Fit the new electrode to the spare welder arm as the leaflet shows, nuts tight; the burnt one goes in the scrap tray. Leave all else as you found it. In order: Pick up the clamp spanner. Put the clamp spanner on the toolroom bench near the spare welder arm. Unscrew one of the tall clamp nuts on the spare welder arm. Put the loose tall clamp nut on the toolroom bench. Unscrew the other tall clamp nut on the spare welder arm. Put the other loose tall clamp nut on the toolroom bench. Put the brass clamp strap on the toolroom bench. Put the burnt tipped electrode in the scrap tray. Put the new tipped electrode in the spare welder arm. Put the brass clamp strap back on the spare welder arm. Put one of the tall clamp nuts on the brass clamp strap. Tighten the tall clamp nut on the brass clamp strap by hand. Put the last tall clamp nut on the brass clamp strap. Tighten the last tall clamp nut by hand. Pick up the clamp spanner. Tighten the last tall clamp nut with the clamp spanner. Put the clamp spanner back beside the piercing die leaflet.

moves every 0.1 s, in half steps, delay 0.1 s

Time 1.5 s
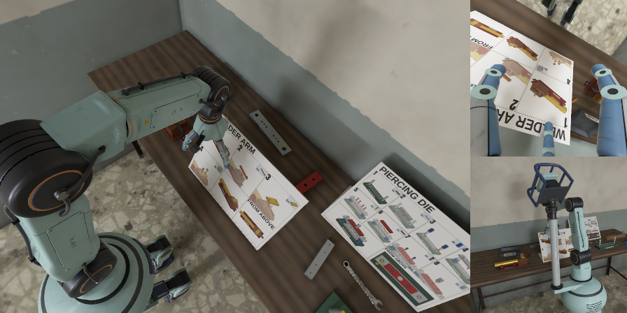C561 R491664357501600500441500581142t500418647i571541647m429541647e437576293

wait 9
R501494497t500501500i499500500m501500500
R504468488500508500500t500512500i490494500m510494500
R509442478500516500500
R525428462500528500500t500510499i491495499m509495499
R543434452498540501500t500507499i491495499m509495499
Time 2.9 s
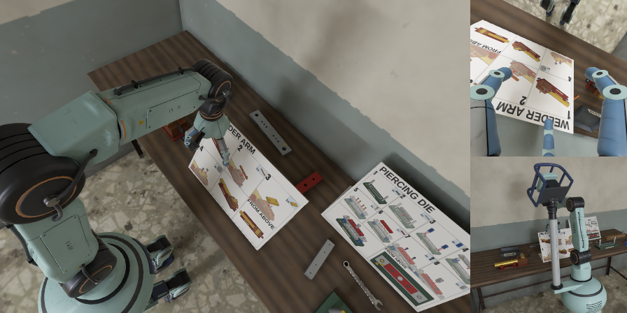C561 R494653352501600501451500587123t500430647i560535647m440535647e435575290

R563456448498550501500t500506500i490495500m510495500
R576480443498558501500t500505500i490494500m510494500
R584496442500562500500t500506500i489494500m511494500
R586502442500562500500t500507500i490494500m510494500
R585506444498560501500t500508500i490494500m510494500
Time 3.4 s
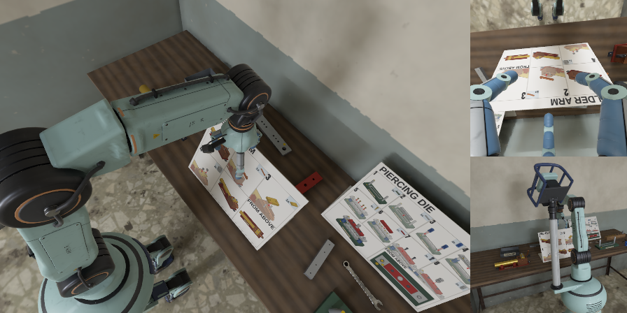C561 R511647339500600501497499600097t500439646i547527647m453527647e439576290

R587506444497560499500t500508500i490494496m510494496
R587506444499560498500t500509500i490494492m510494492
R584504442499560498500t500509500i488493487m512493487
R584504442497560499500t500510499i489494490m511494490
R583506445497558499500t500512493i490494494m510494494
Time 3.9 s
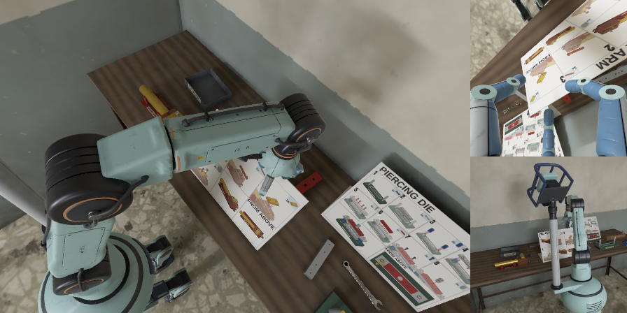C561 R537648321499600500556500583058t500454646i528516635m472516635e456583291

R575506452499552498500t500512490i492495498m508495498
R560504459499542498500t500512488
R534502476499524498500t500511492
Rt500508496
Rt500506499
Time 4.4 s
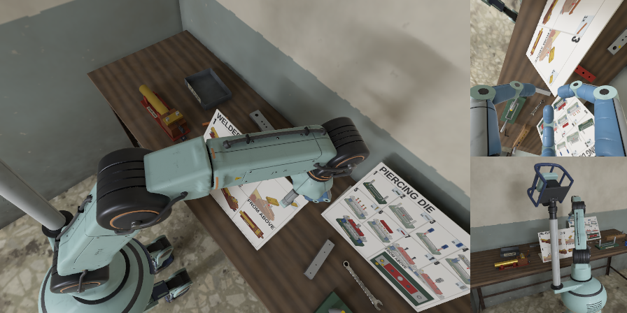C561 R550649313500600500579500561034t500472633i520512633m480512633e466588290

Rt500505500i499500500m501500500
Rt500495501i496498498m504498498
Rt500502500i499500500m501500500 B500498500
B501495500
B502490500
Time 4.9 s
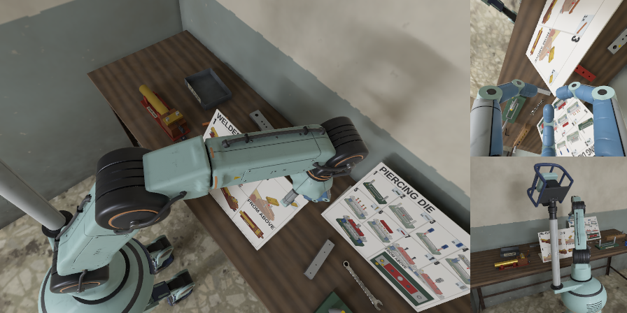C561 R550649313500600500579500562029t500475633i519511632m481511632e466588290

Rm499500500 B503485500
Ri501500500m499500500 B504481500
B505478500
B506474500
B507471500
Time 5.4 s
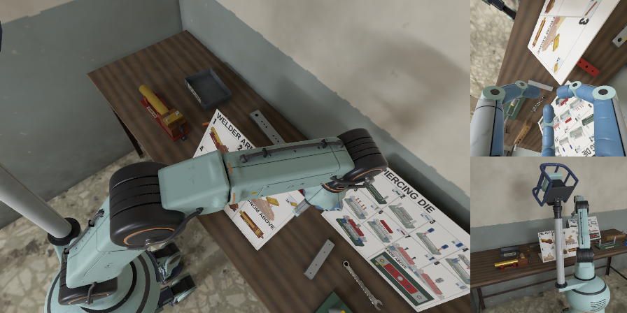C561 R558649305500600500579500562029t500477633i520511633m480511633e475588283

B507468500
B507465500
B507464499
B508463499
B508462500
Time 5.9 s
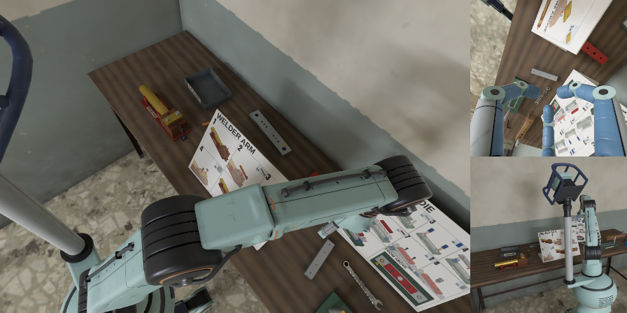C561 R573649292500600500579500562029t500477633i520511633m480511633e489588270

B508462500
B508463500
B508464500
B508466500
B507468500
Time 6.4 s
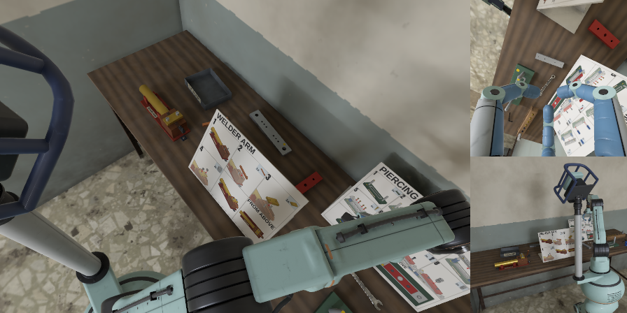C561 R588649278500600500579500562029t500477633i520511633m480511633e504588256

B506470500
B505473500
B505476500
B505480500
B504484500
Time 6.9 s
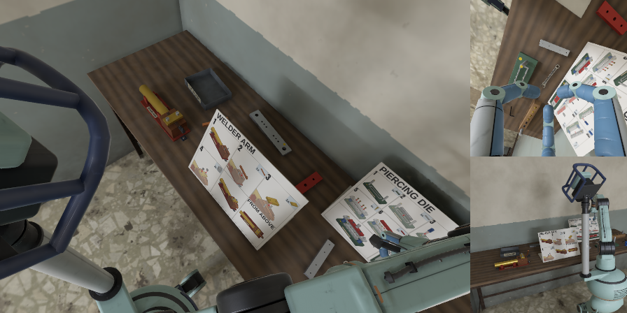C561 R598649269500600500579500562029t500477633i520511633m480511633e513588248

B502489500
B501493500
hold
hold
hold
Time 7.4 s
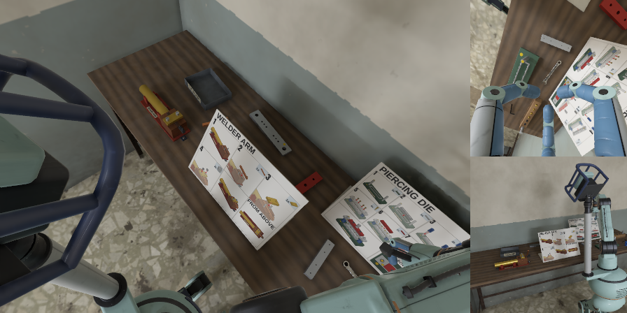C561 R601649266500600500579500562029t500477633i520511633m480511633e517588244

hold
hold
R504504499
R518528498
R537556496500502500500
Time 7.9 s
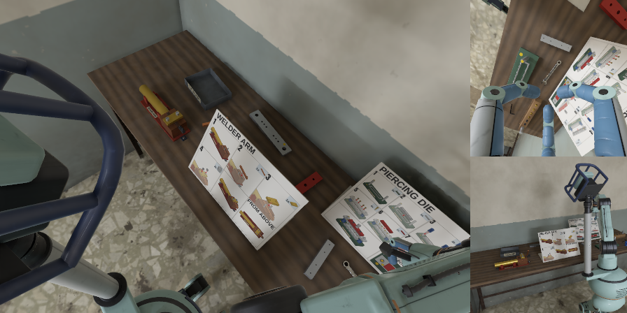C561 R602650266500600500579500562029t500477633i520511633m480511633e517588244

R551578494500504500500
R556586492500504500500
R552588493
R549594494499504498500
R539596496
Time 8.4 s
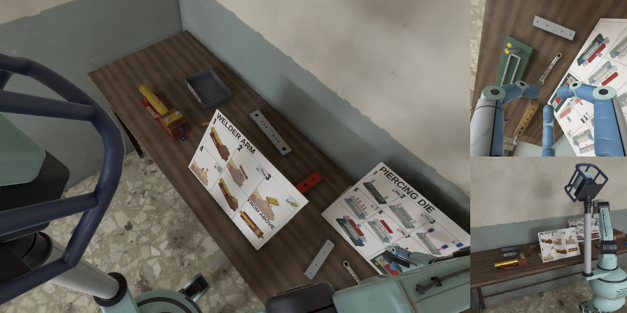C561 R615672265499600500580501560029t500477633i520511633m480511633e530599245

R530600496501504497500
R520600497
R512604498500504500500
R504602499500504500500
R500604500
